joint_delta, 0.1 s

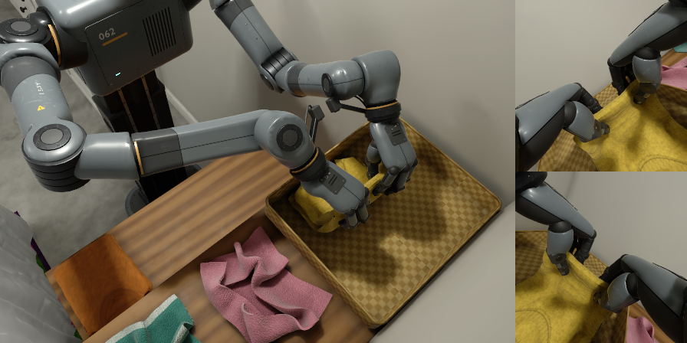R joints 91 35 -80 87 53 -56 75, 696 91 1300, 17 17 -97, 96 20 20, 3, tips 18 40 122, 25 60 125, 6 60 124, -13 54 121. L joints 44 16 -2 96 25 -86 12, 701 173 1299, 18 -19 -97, -96 19 -21, 3, tips 16 -35 124, 24 -53 125, 6 -54 126, -13 -49 122. Torso joints 864. Base. Camera 825 -262 2010, -36 33 -87, 64 77 2

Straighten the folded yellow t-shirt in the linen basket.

R495476497450516518472497t502519492i499485494m500494498r500500499 L516502497452508520489497t503473489i499516493m500510496r500501499 B500500500
